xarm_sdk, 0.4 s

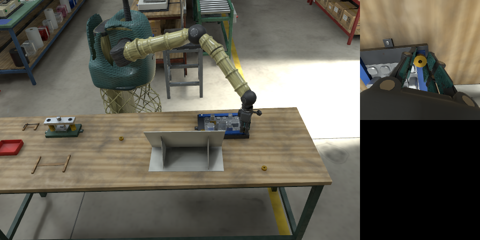R 905 -427 63, 0 1 -100, -14 -99 -1, 27. Base. Camera 924 -1811 1276, -23 73 -64, 97 25 -5
arm.set_servo_cartesian([905.0, -427.3, 63.3, -179.6, 0.2, -7.9])
arm.set_gripper_position(204)
base.move(0.0, 0.0, 0.0)

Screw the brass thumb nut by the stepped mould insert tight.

arm.set_servo_cartesian([905.5, -427.8, 62.8, -179.8, 0.3, -23.5])
arm.set_gripper_position(287)
